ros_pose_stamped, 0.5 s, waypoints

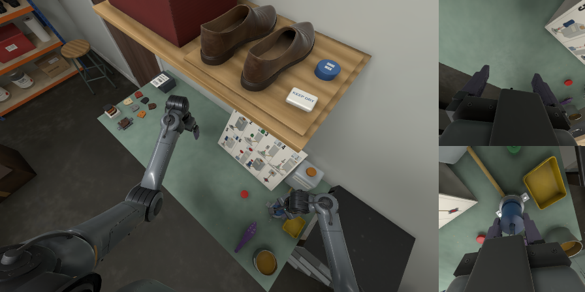R 407 -220 71, 0 0 -100, -69 -72 0, 47. L 552 325 208, 0 0 -100, 0 -100 0, 94. Base. Camera 217 23 935, 40 16 -90, 37 -93 0
right_pose: {position: {x: 0.4074, y: -0.2201, z: 0.0709}, orientation: {x: 0.928, y: -0.372, z: 0.000, w: 0.002}}
right_gripper: {position: 0.0471}
left_pose: {position: {x: 0.5525, y: 0.3255, z: 0.2082}, orientation: {x: -1.000, y: 0.000, z: 0.000, w: 0.000}}
left_gripper: {position: 0.0940}
base: {forward: 0.0000, left: 0.0000, turn_left: 0.000}

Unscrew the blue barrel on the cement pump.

right_pose: {position: {x: 0.4082, y: -0.2203, z: 0.0721}, orientation: {x: 0.986, y: 0.165, z: 0.001, w: 0.002}}
right_gripper: {position: 0.0351}
left_pose: {position: {x: 0.5527, y: 0.3254, z: 0.2083}, orientation: {x: -1.000, y: 0.000, z: 0.000, w: 0.000}}
base: {forward: -0.0001, left: -0.0005, turn_left: -0.001}
